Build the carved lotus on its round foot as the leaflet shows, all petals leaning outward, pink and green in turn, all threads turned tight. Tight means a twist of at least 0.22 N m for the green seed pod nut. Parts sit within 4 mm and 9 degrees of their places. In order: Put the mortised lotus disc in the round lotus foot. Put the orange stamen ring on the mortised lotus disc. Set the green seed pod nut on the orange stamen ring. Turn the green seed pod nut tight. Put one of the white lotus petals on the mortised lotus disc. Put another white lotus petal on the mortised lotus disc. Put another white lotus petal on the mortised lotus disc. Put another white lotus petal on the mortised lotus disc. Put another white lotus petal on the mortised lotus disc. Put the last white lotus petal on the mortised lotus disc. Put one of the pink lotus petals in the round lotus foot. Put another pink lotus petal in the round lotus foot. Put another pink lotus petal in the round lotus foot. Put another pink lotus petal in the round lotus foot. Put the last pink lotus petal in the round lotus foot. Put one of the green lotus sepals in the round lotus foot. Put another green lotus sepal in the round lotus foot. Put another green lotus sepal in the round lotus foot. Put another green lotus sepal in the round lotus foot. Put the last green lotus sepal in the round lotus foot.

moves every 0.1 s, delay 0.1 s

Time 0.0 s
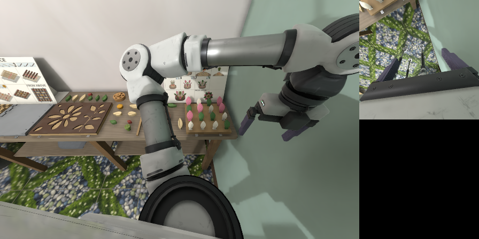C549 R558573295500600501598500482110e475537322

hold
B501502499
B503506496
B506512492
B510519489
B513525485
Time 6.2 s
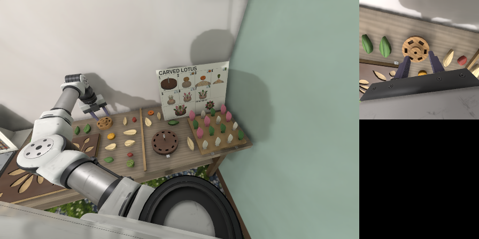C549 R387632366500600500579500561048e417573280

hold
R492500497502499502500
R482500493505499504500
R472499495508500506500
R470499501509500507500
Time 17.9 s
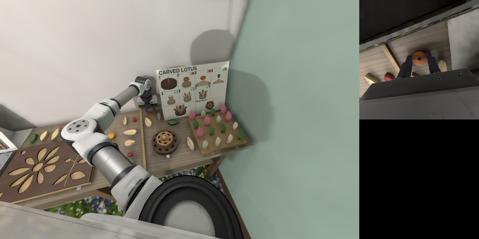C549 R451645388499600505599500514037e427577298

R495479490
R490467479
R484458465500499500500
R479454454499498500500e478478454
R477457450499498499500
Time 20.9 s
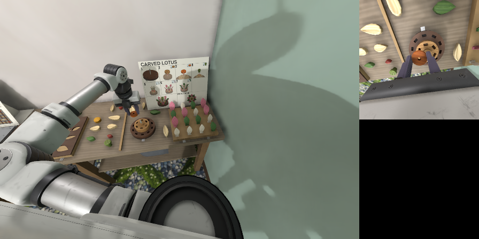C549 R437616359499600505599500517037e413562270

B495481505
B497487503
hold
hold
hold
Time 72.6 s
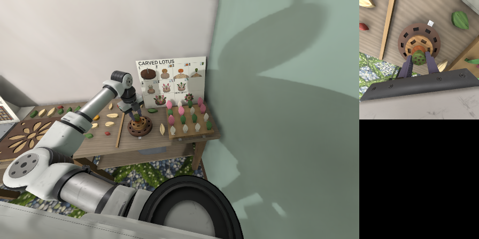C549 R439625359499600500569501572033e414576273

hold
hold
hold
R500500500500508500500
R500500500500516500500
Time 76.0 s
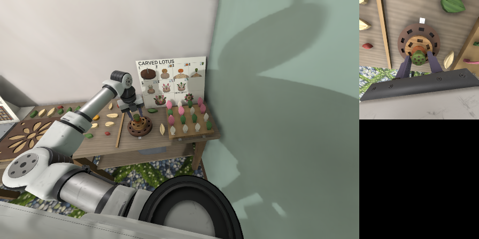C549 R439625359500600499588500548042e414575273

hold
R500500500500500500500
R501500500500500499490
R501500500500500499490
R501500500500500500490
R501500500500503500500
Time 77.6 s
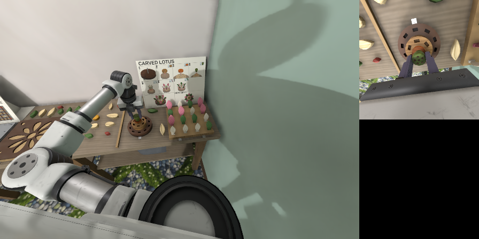C549 R439625359499600500599501517032e414575273

hold
R500500500
hold
hold
hold
R500500500500500500518
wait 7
R500500500500491500500
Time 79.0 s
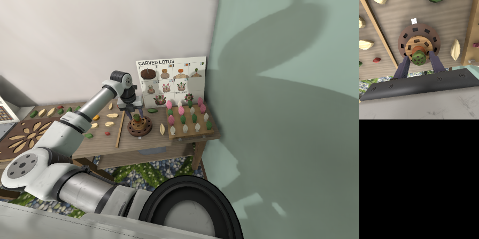C549 R439625359499600500599501517050e414575273

R500500500500469500500
R500500500500450500500
R500500500500442500500
R500500500500441500500
R500500500500450500500
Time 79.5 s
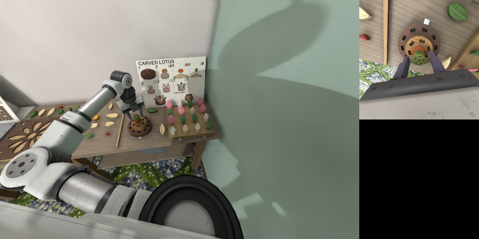C549 R439625359499600500572501569050e414574273

R500500500500472500500
R500500500500491500500
hold
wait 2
R500500499500500500460
R500500499500500500460
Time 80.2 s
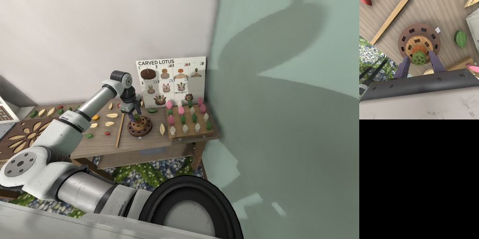C549 R439625359499600499533501594050e414573273

R500500500500500500460
hold
hold
R500500500500500500462
hold
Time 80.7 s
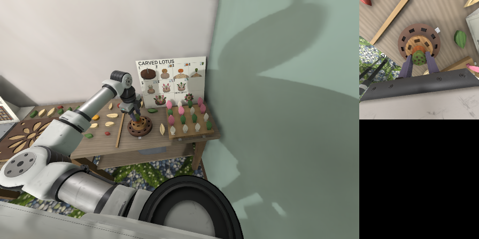C549 R439625359499600500533501594033e414573273

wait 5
R499500500500502500500
R499500500500507500500
R500500500500513500500
R500500500500514500500
R500500499500511500500
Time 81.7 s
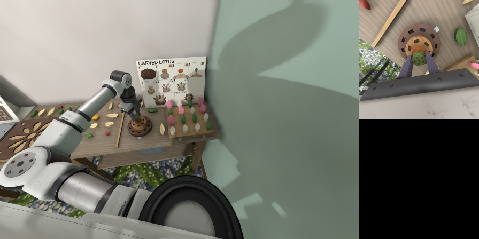C549 R439625359500600500541500591033e414574273

R500500500500507500500
R500500500499505500500
R500500500499506500500
R500500500500509500500
R501500500500510500500
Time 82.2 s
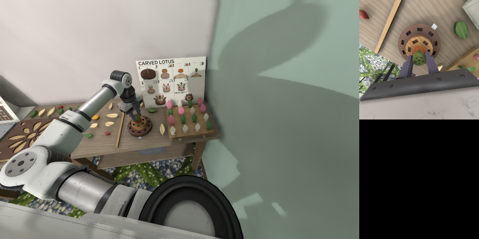C549 R439625359500600499554501584033e414574273

R500500500500499500500
hold
hold
hold
hold
R500500500500500500518
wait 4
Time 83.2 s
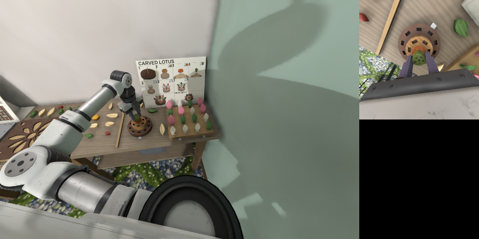C549 R439625359500600499556501583032e414573273

hold
hold
hold
hold
R500500500500499500500
R500500500500498500500
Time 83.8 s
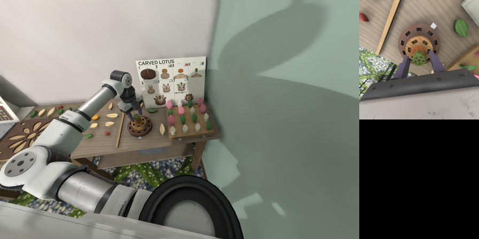C549 R439625359500600499555501583050e414573273

hold
R500500499
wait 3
R500500500500500500460
R500500500500500500460
R501500500500500500460
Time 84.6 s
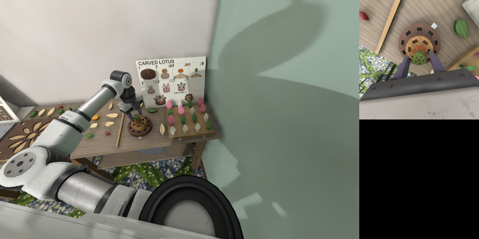C549 R439625359500600499554501584050e414573273

hold
R500500500500500500460
R499500500500500500490
R499500500500500500490
R500500500500500500490
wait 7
R499500500500501500500
R499500500500505500500
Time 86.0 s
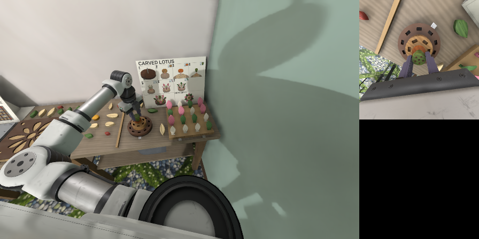C549 R439625359500600499554501584032e414573273

R500500500500508500500
R500500500500508500500
R500500500500498500500
hold
hold
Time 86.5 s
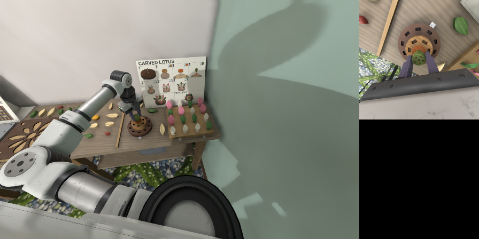C549 R439625359500600499557501582033e414573273

hold
hold
R500500500500499500517
hold
hold
R500500500500500500500
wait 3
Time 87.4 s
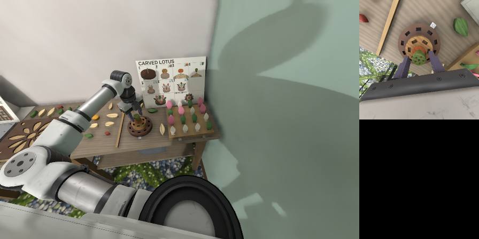C549 R439625359500600499557501582049e414573273

hold
R500495500
R500490500
R503486499500501500500
R509485497500504500495
R523490494500511500500
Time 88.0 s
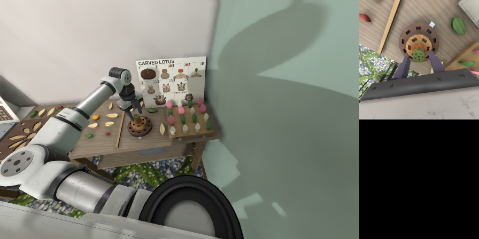C549 R440620358500600499558501582049e415572273

R538496489500518500500
R550500485500524500500
R556500484500527499500
R559500483500528499500
R559501483500528499500
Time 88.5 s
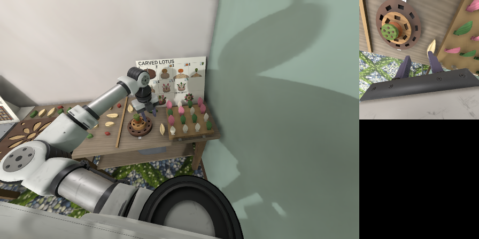C549 R466618351500600500587500550044e416570276

R557507483499527500500
R552514485499524500500
R538523489500518499500
R523529493500511499500
R511525496500505499500
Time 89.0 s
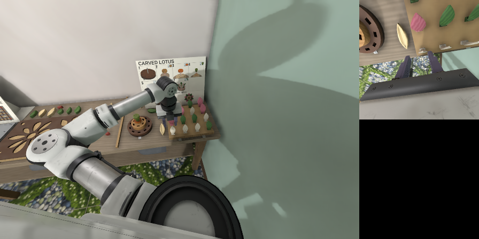C549 R487625344500600500599500516044e419573285

R504516499e501512502
R500507500
R499503500500500500500
hold
R500500500
R500501501
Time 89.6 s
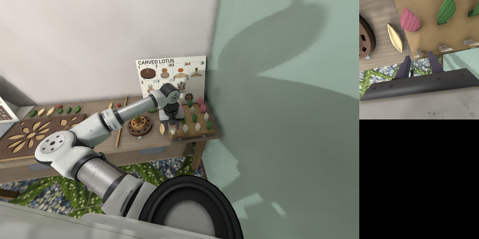C549 R489631344500600500599500513044e420577286

R500507502
R500512503
R500509502
R499503501500500501500
hold
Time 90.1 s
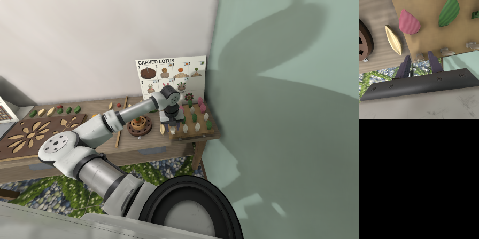C549 R489634345500600500599500513044e420578286

R500500500500500500483
hold
hold
hold
R500500500500500500497
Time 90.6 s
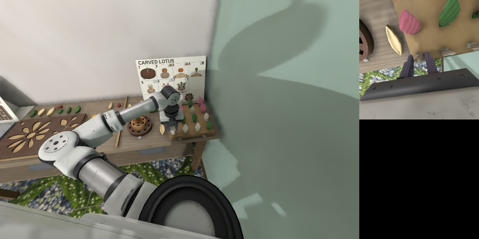C549 R489634345500600500599500513029e420578287

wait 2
R500496500500500500496
R500490500500500500509
R500477500
R498466501
R491462506499500500500
R480465511498500500500
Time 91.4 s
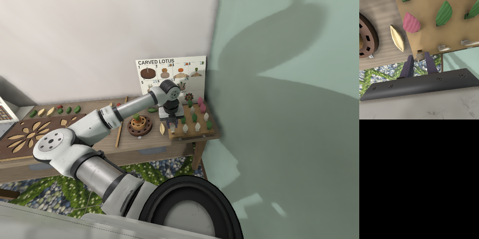C549 R489625345500600500599500513029e420573286

R466477518497500500500
R454489524496500500500
R447497527496500499500e499486495
R446499528496500499500e500484497
R445499529497500500500
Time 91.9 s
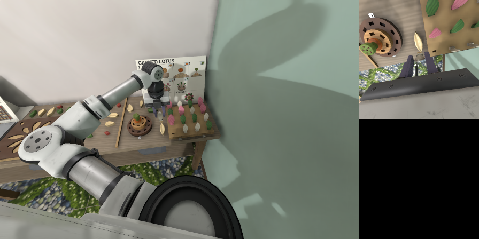C549 R468616356501600493599500513029e420566284

R446501529496500500500
R447501528496500501500
R451501525497500501500
R464506516498500501500
R478512507
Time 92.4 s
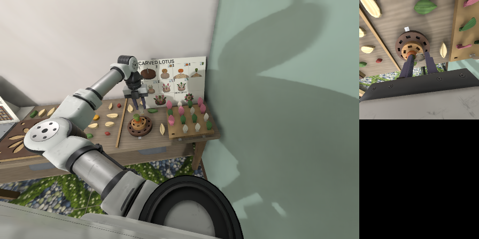C549 R443616369502599486599500513029e422566289

R490516500
R497514497500500500500
R501508497
hold
hold
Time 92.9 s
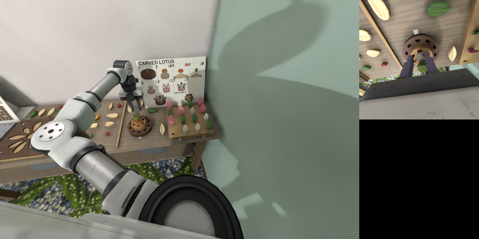C549 R438622370502599485599500513029e422569289

R500504500
R500508499
R500509499
R500508499501500500500
R500507499504500500500
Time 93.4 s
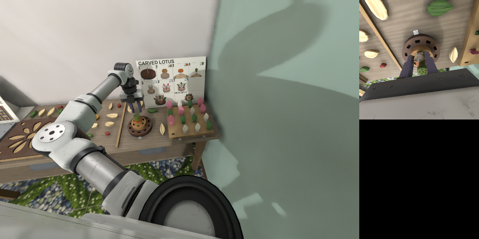C549 R438625369502599486599500513029e422570289

R501507497508500501500
R501506497508500501500
R500505498505500500500
R500503500502500500500
hold
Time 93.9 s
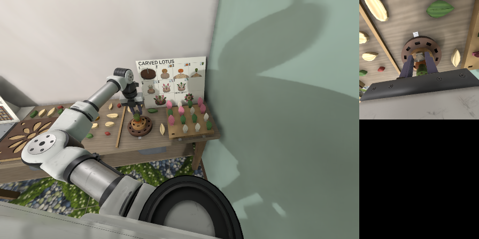C549 R438628369501600495599499513030e419572283

hold
hold
R500501500500500500510
R500501500500500500505
hold
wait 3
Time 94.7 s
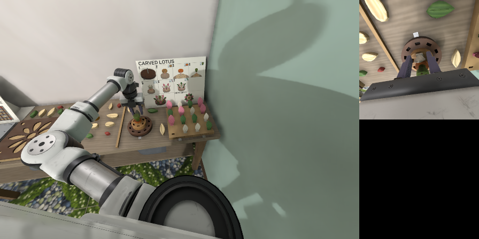C549 R438628369501600496599500513039e418572283

R500496500
R499490501
R500481503
R501471505
R510471501500500500510
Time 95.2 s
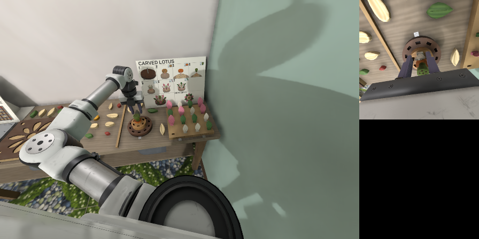C549 R438624369501600496599500513034e419570283

R525481494
R543492487
R556498482501500500500
R564500479
R566500478501500500500
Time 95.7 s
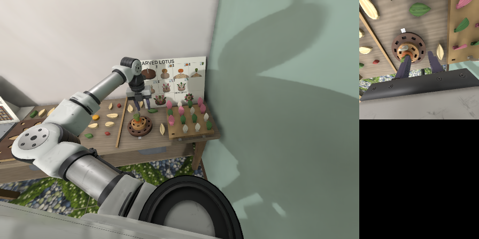C549 R457615364500600497599500513044e420565284

R567500478
R566500477501500499500
R566504477501500499500
R565511478
R557522481500500500500
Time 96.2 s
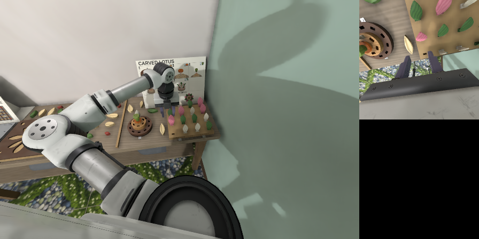C549 R487616353500600499599500513044e423563290

R543535486
R525536491
R511527496
R503514499
hold
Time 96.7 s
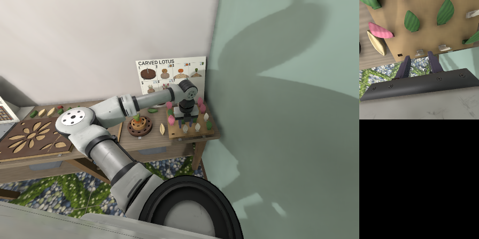C549 R506631347500600499599501513044e429569300

R500501500
hold
hold
R500507502
R500513502501500500483e500510501
R500510502
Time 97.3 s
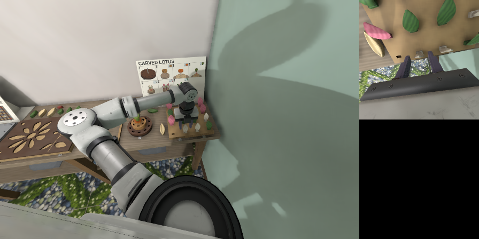C549 R506633347500600499599500513044e429571301

R500503501500500500500
hold
R500500500500500500497
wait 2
R500496500500500500496
R500489500500500500509
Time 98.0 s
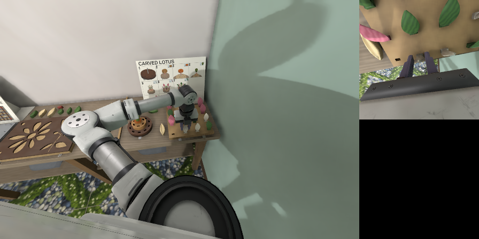C549 R506635347500600500599500513029e429572301

R500475500
R498463500500499500500
R487454502499495500500
R475451505498490500500
R458452509497485499500
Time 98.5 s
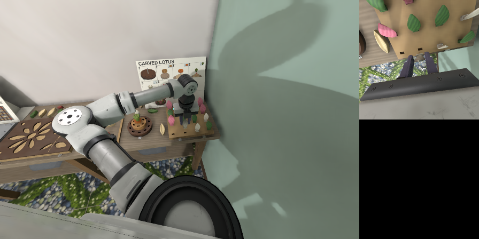C549 R503618348500600500598500518029e428562297

R446458511497480499500
R439471512497477499500
R438484512497477499500
R438494512497477499500
R438499513498476499500
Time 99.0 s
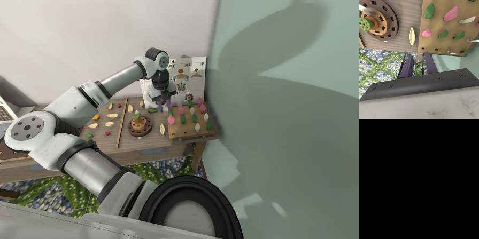C549 R478602353503600495587500549029e422558285

R437500513498476499500
R437501512498477498500
R438502512498477498500
R441506513499477498500
R449517511499480499500
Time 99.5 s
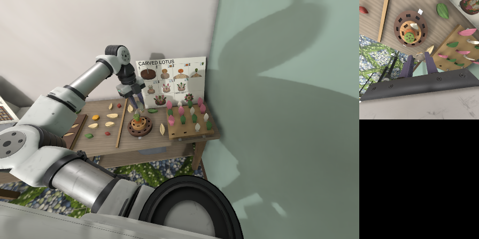C549 R442603360511599493556500583029e418560277

R460530508499484499500
R478539504500490500500
R493541501
R501531499500499500500
R502517500
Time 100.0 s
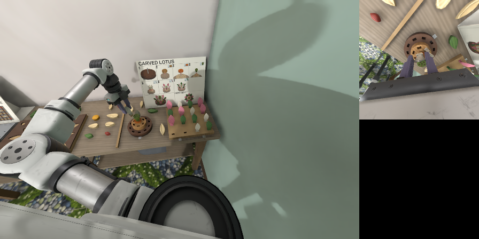C549 R428618363513599494538500593029e416567277

R501507500
hold
hold
hold
R500503500
R500507500500501500500
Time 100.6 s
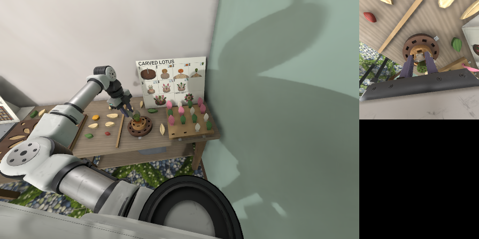C549 R429622363514599494538500593029e416570276

R500509500
R501508500501500501500
R502508499502500504500
R503507498503500508500
R502506499503500507500
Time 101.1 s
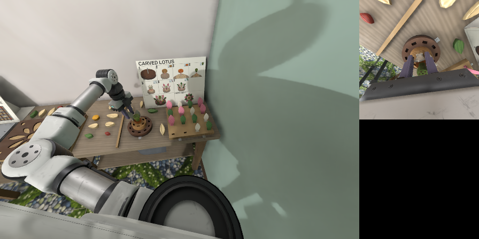C549 R429626363511599495538500592030e416571276

R501505499502500505500
R500503500
hold
hold
R500500500500500500510
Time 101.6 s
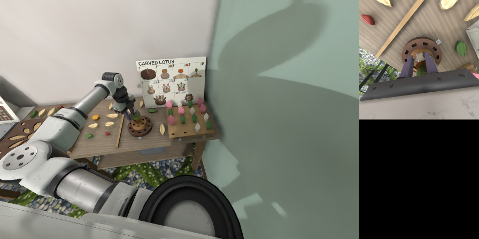C549 R430628363503600498538500592029e415570274

R500500500500500500505
hold
hold
hold
hold
R500497500
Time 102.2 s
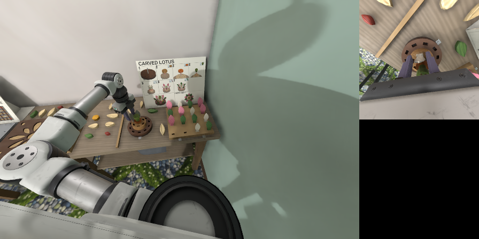C549 R430628363503600498538500592034e415570274

R499492500
R498483501
R496472502
R503471506500503500510
R516480510500508500500
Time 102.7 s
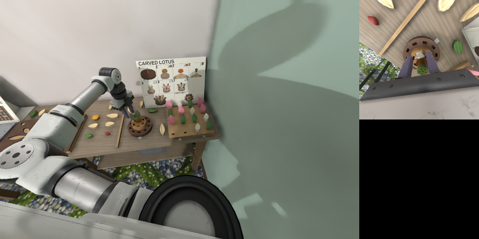C549 R429621363503600498538500592034e415567274

R532490516500514501500
R547497522500520501500
R556499526501524501500
R559500528501525500500
R559500528501524500500
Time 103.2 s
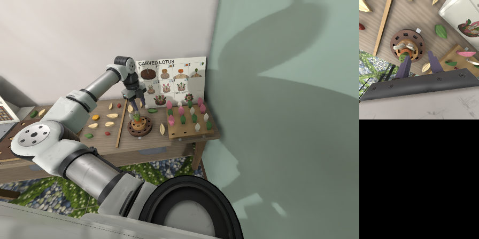C549 R447616372502600498562500578044e421564286

R559501528501524501500
R559501528501525501500
R559500528501525500500
R558504527501524500500
R557513526502523500500
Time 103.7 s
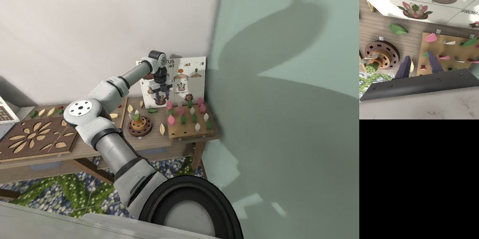C549 R481616388500600499592500539044e440564311

R549525523502520500500
R534535516501515500500
R519534509501508500500
R507524504501503500500
R502512501
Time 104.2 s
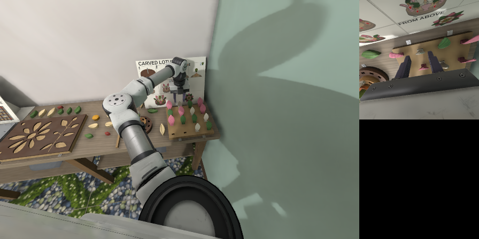C549 R500630396500600500599500513044e451572320

R500505500
hold
hold
hold
R499507499499500500500
R498513499499500500483
